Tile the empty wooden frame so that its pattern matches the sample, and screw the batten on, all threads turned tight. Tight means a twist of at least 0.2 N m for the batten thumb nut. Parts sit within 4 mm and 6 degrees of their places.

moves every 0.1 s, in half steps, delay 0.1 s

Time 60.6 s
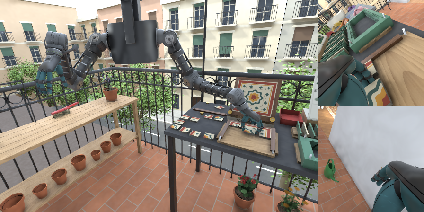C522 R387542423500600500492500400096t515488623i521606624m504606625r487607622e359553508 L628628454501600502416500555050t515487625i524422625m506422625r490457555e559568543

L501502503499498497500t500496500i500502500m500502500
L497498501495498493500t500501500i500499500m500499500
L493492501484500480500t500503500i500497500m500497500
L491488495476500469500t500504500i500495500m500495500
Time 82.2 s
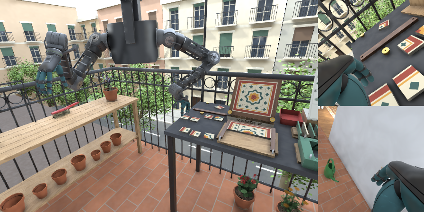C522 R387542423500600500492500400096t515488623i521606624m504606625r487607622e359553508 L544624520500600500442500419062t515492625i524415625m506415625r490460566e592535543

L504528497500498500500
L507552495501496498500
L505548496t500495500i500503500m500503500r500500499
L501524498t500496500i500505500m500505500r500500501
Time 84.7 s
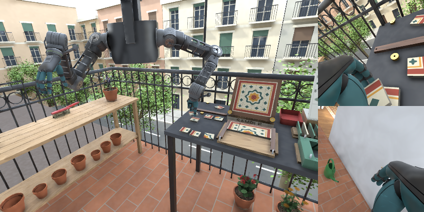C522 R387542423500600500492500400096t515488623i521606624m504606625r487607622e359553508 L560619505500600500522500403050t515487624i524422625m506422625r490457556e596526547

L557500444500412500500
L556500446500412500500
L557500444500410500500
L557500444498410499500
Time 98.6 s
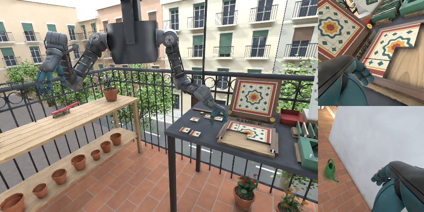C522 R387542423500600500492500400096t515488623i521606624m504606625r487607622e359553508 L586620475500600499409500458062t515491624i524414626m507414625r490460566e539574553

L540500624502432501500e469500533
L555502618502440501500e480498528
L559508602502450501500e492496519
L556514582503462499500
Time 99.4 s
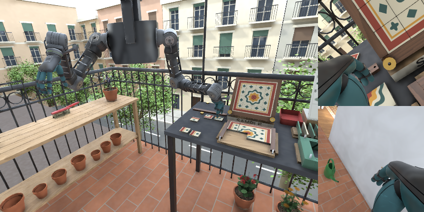C522 R387542423500600500492500400096t515488623i521606624m504606625r487607622e359553508 L602625507499600499446499416062t515491624i524414626m507414625r490460566e534574560

hold
hold
L502524501501498498500
L504548505i500499500
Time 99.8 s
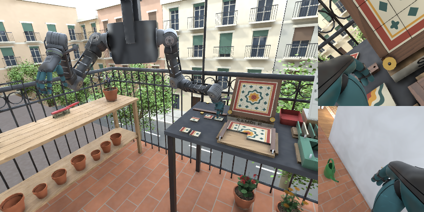C522 R387542423500600500492500400096t515488623i521606624m504606625r487607622e359553508 L602627507500600500446500416062t515491624i524414626m507414625r490460566e534574560

L501546503503498499500t500495500i500502500m500503500r500500499
L501524503i500504500m500505500r500500501
L501508498t500495500i500509500m500505500r500500501
Lt501496500i500504500m500505500
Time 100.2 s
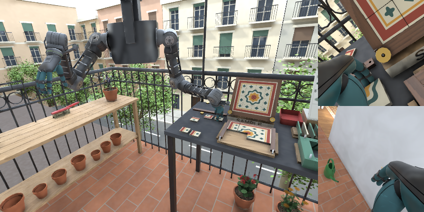C522 R387542423500600500492500400096t515488623i521606624m504606625r487607622e359553508 L602633507500600500447501415055t513489624i524419626m507419625r490460566e534574558

Li500505500m500505500
Lt502494500m500503500r500500499
Lt503480498i499510499m499508498r500500497
Lt504468493i499515497m499513496
Lt504467493m499513496r500500497
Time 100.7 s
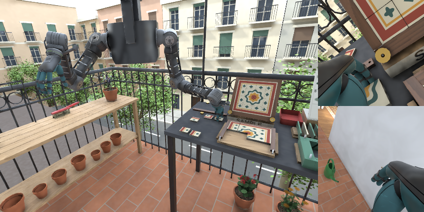C522 R387542423500600500492500400096t515488623i521606624m504606625r487607622e359553508 L602633507500600500447500415050t513487624i524423626m506422625r490460564e534574558

L500504504t504469494i499515497m500513497r500500497
L500496504t503473495i499513498m500512497r500500497
L500486504t503477496i499511498m500510498r500500497
L497466496501504498500t502480497i499509498m500508498r500500497
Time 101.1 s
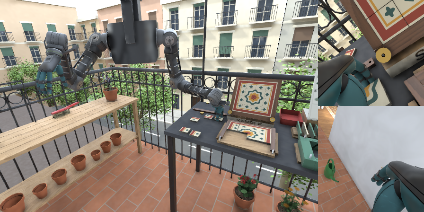C522 R387542423500600500492500400096t515488623i521606624m504606625r487607622e359553508 L602632508500600501447501415050t514487624i524423625m507423625r490460560e534574559

L492452485500510500500t502483498i499508499m500507499r500499497e509496514
L480452462500528500500t501485498i499508499m500506499
L468458437500546500500r500499498
L460470406500568500500i499508499r500499498e527492510
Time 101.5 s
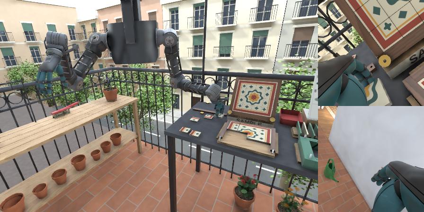C522 R387542423500600500492500400096t515488623i521606624m504606625r487607622e359553508 L598622500501600500432501427050t514487624i524422625m507422625r490459557e536573561

L462482384499586502500e557484508
L481492371499598502500e575478500
L502498369501602503500t501484498i499509499m499508498r500499500e584474488
L526500371499602502500e589470478
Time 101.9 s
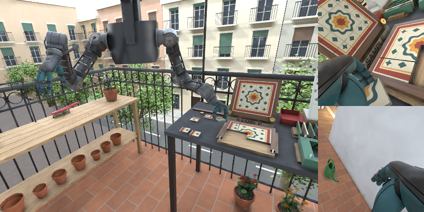C522 R387542423500600500492500400096t515488623i521606624m504606625r487607622e359553508 L594620476500600501401500484050t514487624i524422625m507422625r490458556e549569561

L546500377499598502500e594462473
L558500397497584501500
L560500419497568501500
L547504446497548501500
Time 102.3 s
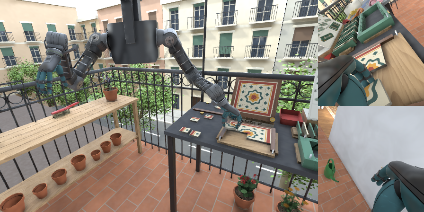C522 R387542423500600500492500400096t515488623i521606624m504606625r487607622e359553508 L604621454500600501410500543050t514487624i524422625m506422625r490457556e566562555

L534506466497530501500
L518506483497514501500
hold
hold
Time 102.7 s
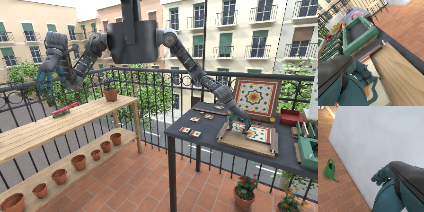C522 R387542423500600500492500400096t515488623i521606624m504606625r487607622e359553508 L608622449500600500416500555050t514487624i524422625m506422625r490457556e570559552

hold
L500516500501500498500
L502530501502502496500
L502534501
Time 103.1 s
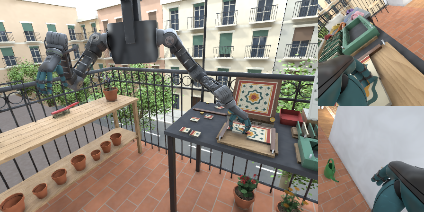C522 R387542423500600500492500400096t515488623i521606624m504606625r487607622e359553508 L609625450501600501417500555050t514487624i524422625m506422625r490457556e570560552

L504524505499500497500t500483498
L505514507
L504508509
L504506505
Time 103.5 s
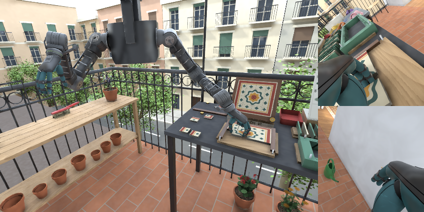C522 R387542423500600500492500400096t515488623i521606624m504606625r487607622e359553508 L609628450502600500417502555050t514487624i524422625m506422625r490457556e569561552

L504506505t500487499i499507500m500506499
L503502504499500497500t500496500i500502500m500502500
L499498502497500494500t500501500i500499500m500499500
L495494502487498482500t499503500i500497500m500497500
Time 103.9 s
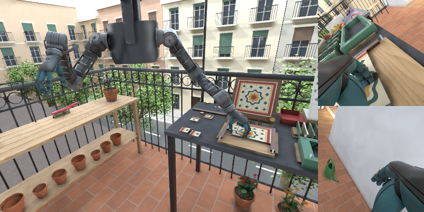C522 R387542423500600500492500400096t515488623i521606624m504606625r487607622e359553508 L609628450504600499417504555052t514489624i524421626m507421625r490457556e568561552

L494490499478498472500t499504500i500495500m500495500
L505492491483500477500t500504500i500494500m500494500r500502504e481510515
L522496485t501502500r500503506
L533500481t503500500r500502507
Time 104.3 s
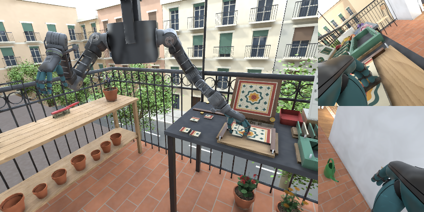C522 R387542423500600500492500400096t515488623i521606624m504606625r487607622e359553508 L611627449517598489418521554065t513495624i524415626m507415625r490459560e565563555

L528500486t503497500r500500505
L513500493r500500504
L505500498t501497500
hold
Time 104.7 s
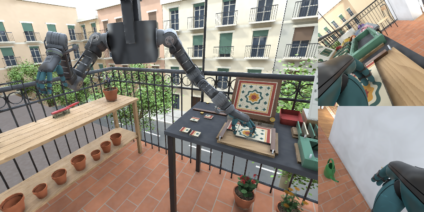C522 R387542423500600500492500400096t515488623i521606624m504606625r487607622e359553508 L614627447517598489418521554064t516494624i524415626m507415625r490460566e566563552

hold
L495496502t500496500
L489488508t500495500
L483474514499500502500
L477464526503500504500t500499500
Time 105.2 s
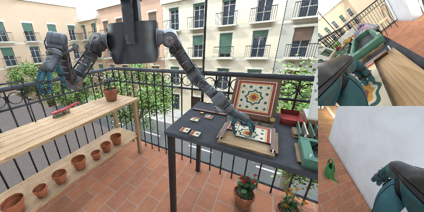C522 R387542423500600500492500400096t515488623i521606624m504606625r487607622e359553508 L613625448518598489418521554061t516490624i524415626m507415625r490460566e566562555

L458470548505500507500t499501500
L440486570509500514500t499502500e493484569
L426498587509500516500e487480579
L422500594512500516500
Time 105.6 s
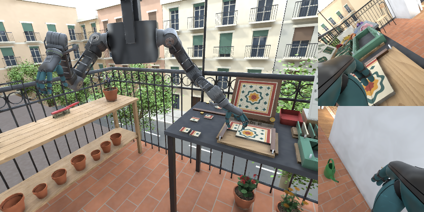C522 R387542423500600500492500400096t515488623i521606624m504606625r487607622e359553508 L603620459511599492417513554061t515491624i524415626m507414625r490460566e564559568

L418500597512500516500
L416500598510500515500
L416500598506500510500e457468588
L415502599e447462590
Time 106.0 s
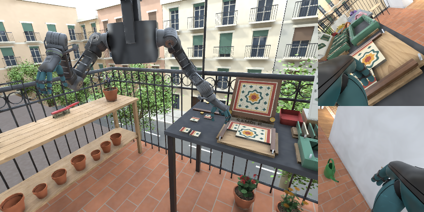C522 R387542423500600500492500400096t515488623i521606624m504606625r487607622e359553508 L586620479501600499416501555062t515491624i524415626m507414625r490460566e556554586

L415502599e438456589
L415502595e438450582
L425506584e467442566
L439514571e480446550
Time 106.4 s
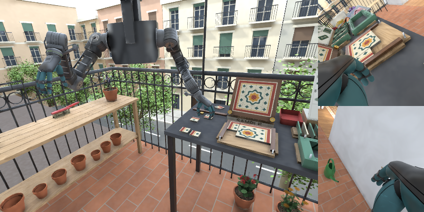C522 R387542423500600500492500400096t515488623i521606624m504606625r487607622e359553508 L568620499500600500416500555062t515491624i524415626m507414625r490460566e545544602

L456522551e496462529
L469528533e507478513
L485520515e512490502
L497508505
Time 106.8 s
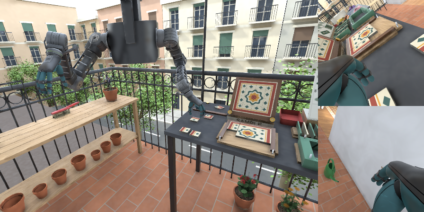C522 R387542423500600500492500400096t515488623i521606624m504606625r487607622e359553508 L560625509500600500416500555062t515491624i524415626m507414625r490460566e545538606

hold
hold
L500526500
L502548501500498500500t500499500i500499500
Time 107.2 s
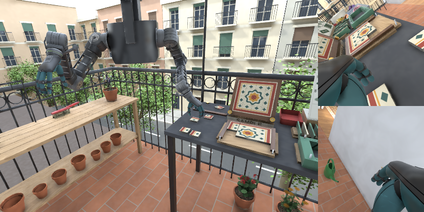C522 R387542423500600500492500400096t515488623i521606624m504606625r487607622e359553508 L560628509500600500416500555062t515491624i524415626m507414625r490460566e545539606

L500544500t500494500i499501500m500503500
L499524497t500495500i500504500m500505500
Lt500495500i500509500m500505500
L500504500t500501500i500504500m500505500
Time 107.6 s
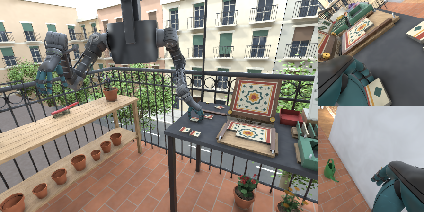C522 R387542423500600500492500400096t515488623i521606624m504606625r487607622e359553508 L560632509500600500416500554055t515488624i524418626m506419625r490460566e543542604

Li500505500m500505500
Lt501492499m500503499
Lt502478497i499509499m500508498r500500498
Lt503466492i498515497m499513496r500500497
Lt502469493i498516497m499515496r500500497
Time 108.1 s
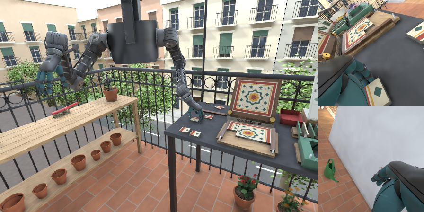C522 R387542423500600500492500400096t515488623i521606624m504606625r487607622e359553508 L560632509500600500416500554049t515485624i523420625m506421625r490460563e543542604

L498502504i499517497m499516496r500500497
L499496502t502474495i499515498m500515497r500500497
L499484502t501477495i499513498m500513497r500500497
L505466496500496500500t501479497i499511499m500511498r500500497e512490504
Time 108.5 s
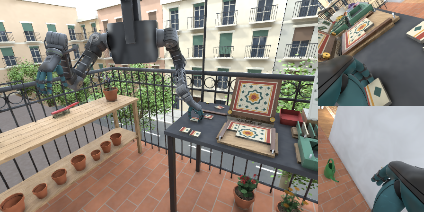C522 R387542423500600500492500400096t515488623i521606624m504606625r487607622e359553508 L560631509500600500416500554050t515485624i523421625m506421625r490460560e543542605

L509452487500490500500t501482497i500509499m500509498r500499497
L522450467500476500500t501484498i500508499m500508498
L533458447500460500500t500485498r500499498e505556453
L548472424500442500500i499507499m500507498r500499499e512588414
